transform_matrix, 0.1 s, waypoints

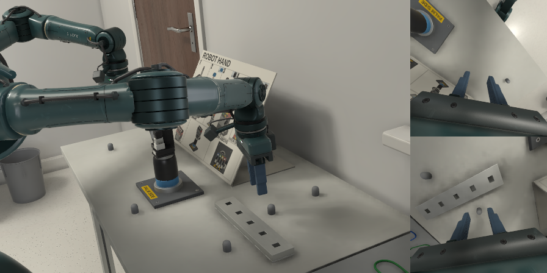R 543 -325 77, 5 -2 -100, 38 92 0, 40. L 461 151 154, 0 0 -100, -35 94 0, 40. Base. Camera -57 -1090 567, 50 79 -36, 82 -56 -10
right matrix: -0.923 0.381 0.048 0.543 0.381 0.925 -0.018 -0.325 -0.051 0.001 -0.999 0.077; gripper: 0.040
left matrix: -0.937 -0.350 0.002 0.461 -0.350 0.937 -0.001 0.151 -0.002 -0.001 -1.000 0.154; gripper: 0.040
base: 0.000 0.000 0.000

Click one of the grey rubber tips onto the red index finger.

right matrix: -0.920 0.391 0.031 0.558 0.390 0.921 -0.015 -0.334 -0.034 -0.002 -0.999 0.065
left matrix: -0.939 -0.344 0.001 0.461 -0.344 0.939 0.001 0.151 -0.001 0.001 -1.000 0.153
base: -0.001 0.000 0.000
